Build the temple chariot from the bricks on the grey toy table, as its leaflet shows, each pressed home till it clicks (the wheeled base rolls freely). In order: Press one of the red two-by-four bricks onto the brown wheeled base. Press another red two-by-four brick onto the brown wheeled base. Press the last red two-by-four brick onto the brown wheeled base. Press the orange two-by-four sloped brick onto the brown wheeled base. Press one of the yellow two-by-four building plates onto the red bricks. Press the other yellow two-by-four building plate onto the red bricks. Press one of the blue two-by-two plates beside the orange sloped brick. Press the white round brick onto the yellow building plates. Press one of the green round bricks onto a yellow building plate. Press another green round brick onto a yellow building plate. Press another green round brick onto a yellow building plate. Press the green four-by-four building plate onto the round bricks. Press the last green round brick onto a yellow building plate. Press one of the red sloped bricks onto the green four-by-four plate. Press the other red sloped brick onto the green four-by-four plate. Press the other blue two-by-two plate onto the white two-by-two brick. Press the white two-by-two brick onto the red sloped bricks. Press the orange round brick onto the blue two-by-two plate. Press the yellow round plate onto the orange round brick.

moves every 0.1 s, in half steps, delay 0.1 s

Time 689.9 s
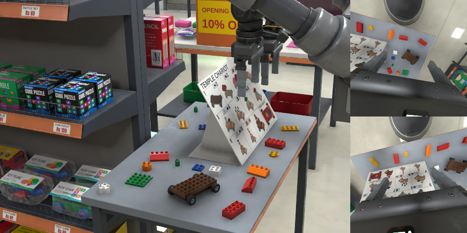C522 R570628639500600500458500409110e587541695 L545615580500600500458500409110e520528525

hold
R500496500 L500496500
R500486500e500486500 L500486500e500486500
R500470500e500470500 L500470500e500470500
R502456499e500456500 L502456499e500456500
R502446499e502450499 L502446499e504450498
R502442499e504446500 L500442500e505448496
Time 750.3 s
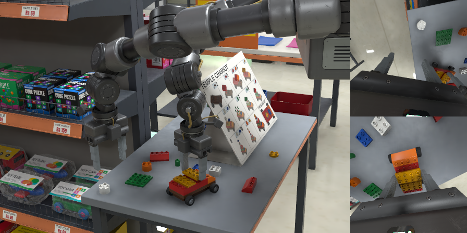C522 R507681584500600500566500425063e515584637 L449662569500600500575500567074e496564537

R497502496
R500504498
R500504500
R500506500
R500516500e501504496
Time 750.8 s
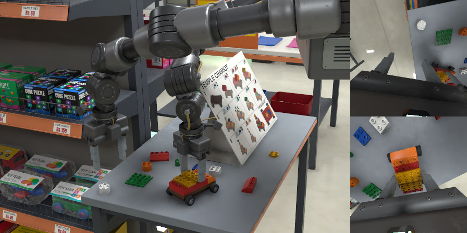C522 R506682583500600500566500425063e515584636 L449662569500600500575500567074e496564537

R500526500e505510493
R500528502e505512495
hold
hold
hold
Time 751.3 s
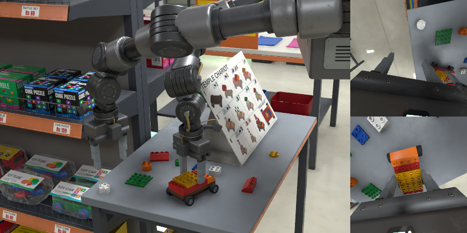C522 R506683583499600500566500425063e515584635 L450661569500600500575500567074e496564537

hold
R503512504
R503504504
R502502502
R500500502500500498512
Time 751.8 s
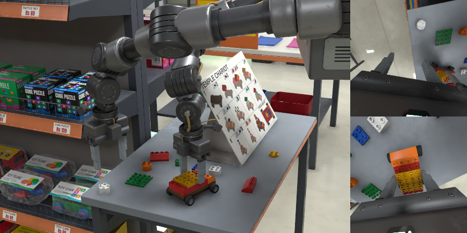C522 R506683583499600500566500425063e515584635 L450662569500600500575500567074e496564537

hold
hold
hold
hold
hold
R502474500 L508484489
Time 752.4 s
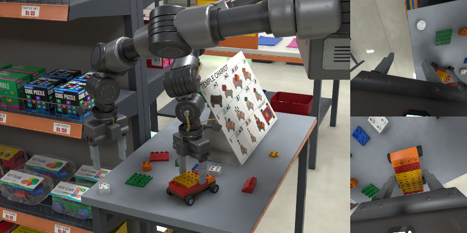C522 R506683583500600500566500424075e515584636 L449661569500600500575500567074e496564537

R502448500500498500500 L517466479
R509426503500486502500 L523446466
R523422504500472500500e480440515 L529442463e480438426
R534418511500464500500e478418512 L527442463
R543420515502462500500e481420509 L526452470
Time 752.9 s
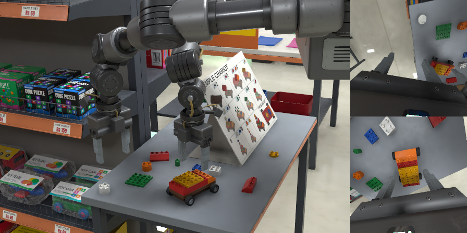C522 R508670584499600500572500431075e512576639 L453653563500600500575500567074e491554524

R546422519502462500500e485424508 L521462476
R545428517500462498500e488418504 L515470481
R539434516500462498500e491422506 L509482491
R534444513500464498500e496440501
R528456510502468498500
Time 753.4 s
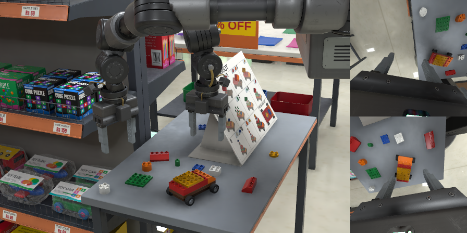C522 R518651588499600500591501458075e508555641 L458643558500600500575500567074e490546514

R521464507502474498500
R513482504500484498500
R504490501
hold
R500500500
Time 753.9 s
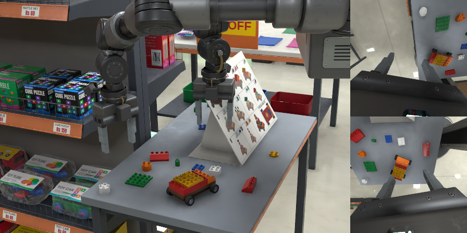C522 R523644589500600500597500476075e508548642 L458644558500600500575500567074e490546514

hold
B500500495
B500500481
B500500462
R501500506 L501500506 B500500447
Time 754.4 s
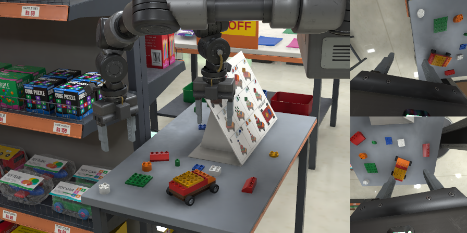C522 R523644591500600500596500472075e509548644 L457644562500600500577500564074e489546516

B500500441
B500500446
B499500459
B499500479
L498500490
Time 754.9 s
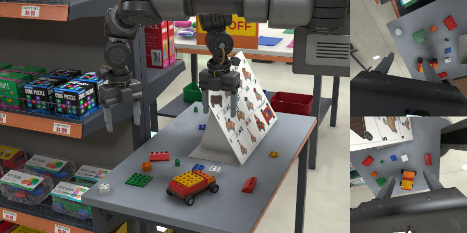C522 R528644608500600499590500456075e524548661 L458644591500600500587500550074e481546540

R499500492
hold
hold
hold
hold
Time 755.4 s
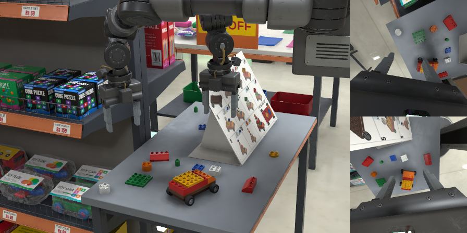C522 R528644607500600500590500456075e525549662 L458644590500600500587500549074e481546540

hold
hold
hold
hold
R501502502 L501502502
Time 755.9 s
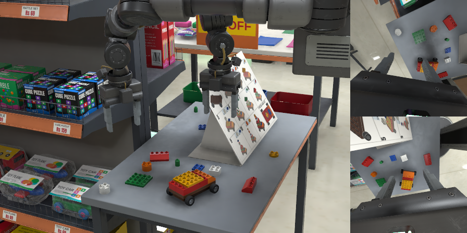C522 R528644607500600500590500456075e525549662 L458644590500600500587500549074e481546540

R500510500e500510500 L500510500e500510500
R500522500e500524500 L500522500e500524500
R500536500e500536500 L500536500e500538500
R500548500e500546500 L500548500e500546500
R500556500e499554498 L500556500e501552502
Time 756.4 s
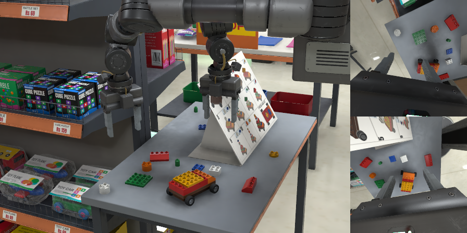C522 R529649607500600500590500456075e525553662 L458649590500600500587500549074e481550541

R500554500e500554500 L500554500e501550502
R500550500e500552500 L500550500e500550500
R502548499e500548500 L502546499e499548498
R502544499e500544500 L502542499e499544498
R500544500e500544500 L500544500e500544500
